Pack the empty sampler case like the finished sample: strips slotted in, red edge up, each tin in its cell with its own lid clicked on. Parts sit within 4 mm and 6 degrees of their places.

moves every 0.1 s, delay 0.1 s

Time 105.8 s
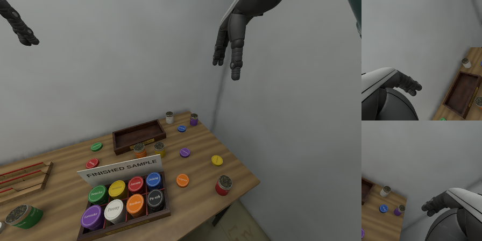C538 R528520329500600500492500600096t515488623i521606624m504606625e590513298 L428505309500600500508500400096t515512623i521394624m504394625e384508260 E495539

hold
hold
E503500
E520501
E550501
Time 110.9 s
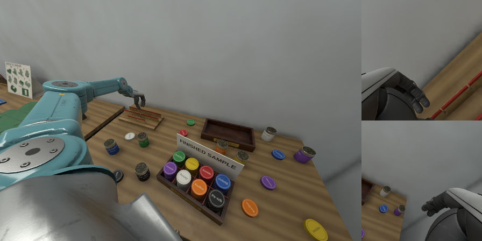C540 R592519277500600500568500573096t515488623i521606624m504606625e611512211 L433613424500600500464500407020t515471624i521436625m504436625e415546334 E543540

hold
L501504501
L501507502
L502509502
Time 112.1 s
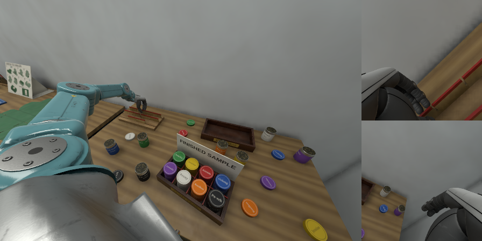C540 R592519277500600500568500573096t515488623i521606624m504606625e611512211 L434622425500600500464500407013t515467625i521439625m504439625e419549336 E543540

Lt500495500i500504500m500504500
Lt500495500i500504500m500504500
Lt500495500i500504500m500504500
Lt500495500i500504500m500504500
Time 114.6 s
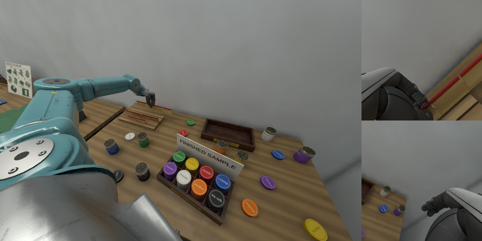C540 R592519277500600500568500573096t515488623i521606624m504606625e611512211 L458608416500600502464502407000t515458624i521445625m504445625e413544333 E543540

L551498481
L551499481500500498500e515497510
L551499482
L551498482501500499500
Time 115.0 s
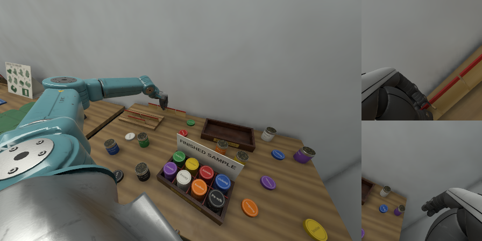C540 R592519277500600500568500573096t515488623i521606624m504606625e611512211 L477607410502600503464503407000t515458624i521445625m504445625e417543335 E543540

L551499481
L551499482501499499500
L551499482
L551499482e533498512
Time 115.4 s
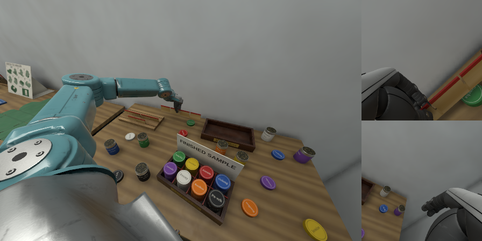C540 R592519277500600500568500573096t515488623i521606624m504606625e611512211 L499606402503600504464505407000t515458624i521445625m504445625e427543340 E543540

L551499481501500499500e536497511
L551498482
L551498481
L551499481501500500500
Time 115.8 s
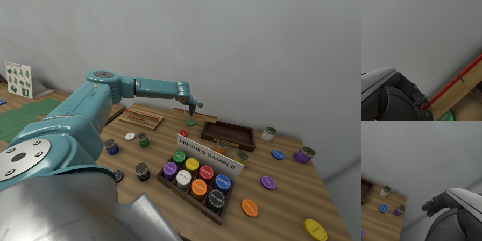C540 R592519277500600500568500573096t515488623i521606624m504606625e611512211 L520606395504600505465506407000t515458624i521445625m504445625e442543345 E543540

L551499482501500499500
L551499482501500499500e546500501
L551499482501500499500e548499498
L551499482e547501494
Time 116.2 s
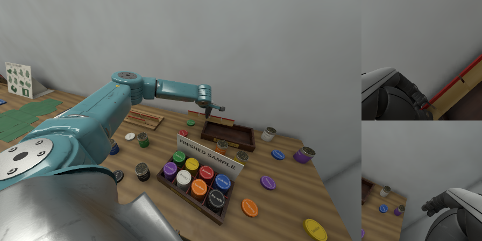C540 R592519277500600500568500573096t515488623i521606624m504606625e611512211 L542605387505600506465507407000t515458624i521445625m504445625e460544346 E543540

L549502482501500499500e546504491
L544506484502500499500
L529513489
L514517495
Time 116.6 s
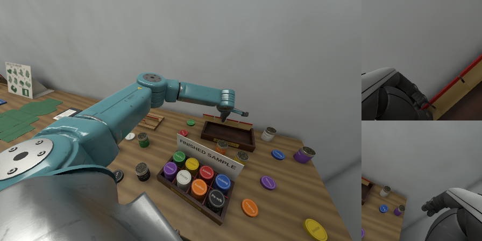C540 R592519277500600500568500573096t515488623i521606624m504606625e611512211 L562606380505600508465509407000t515458624i521445625m504445625e479545343 E543540

L504512499
hold
hold
hold
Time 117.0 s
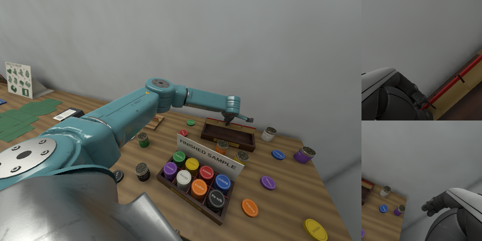C540 R592519277500600500568500573096t515488623i521606624m504606625e611512211 L566611379505599509465510407000t515458624i521445625m504445625e483548342 E543540

hold
L499501498
L499502496499500500500
L499503496
L499502496
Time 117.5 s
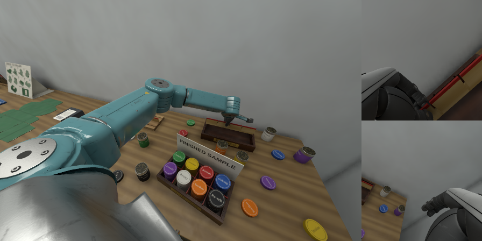C540 R592519277500600500568500573096t515488623i521606624m504606625e611512211 L565611378506600508465510407000t515458624i521445625m504445625e483548342 E543540

L498503496
L498503496
hold
hold
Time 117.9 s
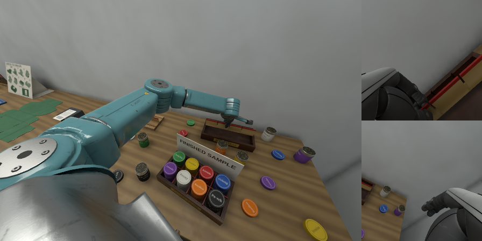C540 R592519277500600500568500573096t515488623i521606624m504606625e611512211 L565612376506600508465509407000t515458624i521445625m504445625e482549342 E543540

hold
hold
L500500500499501500500
L500501500
L500503500500500500500
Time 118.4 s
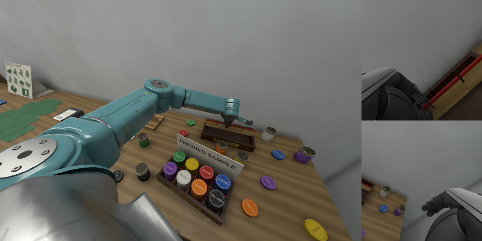C540 R592519277500600500568500573096t515488623i521606624m504606625e611512211 L565613376506600507464509407000t515458624i521445625m504445625e482549342 E543540

L500504500
L500504500
L500502500
Lt500488496i499509497
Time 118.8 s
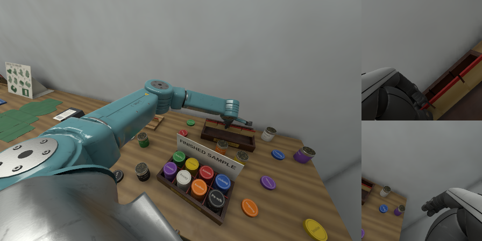C540 R592519277500600500568500573096t515488623i521606624m504606625e611512211 L565614376506600507465509407000t515458624i521445625m504445625e482550342 E543540

hold
hold
hold
L500502500
L500505500
